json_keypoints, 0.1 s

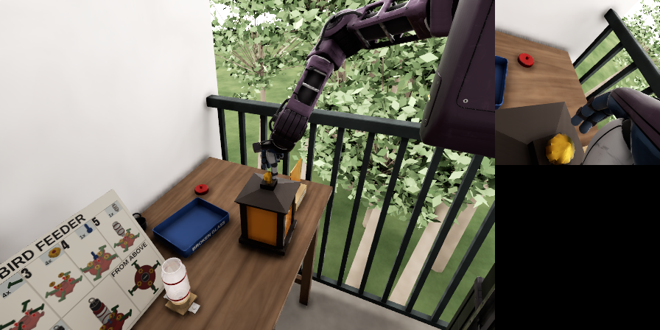R 450 -162 1010, 0 1 -100, 74 -67 -1, 50, tips 12 8 105, 20 71 106, 5 70 105, -8 34 55, -18 33 50. Base. Camera 127 430 1450, 47 -70 -53, -84 -54 -4
{"arm": {"points": [449.6, -163.2, 1129.6, 423.9, -138.6, 1009.8, 475.5, -185.6, 1009.4], "thumb": [12.2, 8.3, 104.5], "index": [19.7, 71.0, 105.6], "middle": [5.4, 70.5, 105.4], "ring": [-8.2, 33.8, 55.3], "little": [-17.9, 33.0, 50.1]}, "base": [0.0, 0.0, 0.000]}

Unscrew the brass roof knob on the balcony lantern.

{"arm": {"points": [450.9, -162.8, 1119.9, 431.2, -133.9, 999.8, 471.3, -192.0, 1000.0], "thumb": [12.2, 7.7, 104.5], "index": [19.6, 71.2, 105.6], "middle": [5.3, 71.0, 105.9], "ring": [-8.3, 33.8, 54.6], "little": [-17.7, 33.0, 50.2]}, "base": [0.0, 0.1, 0.000]}
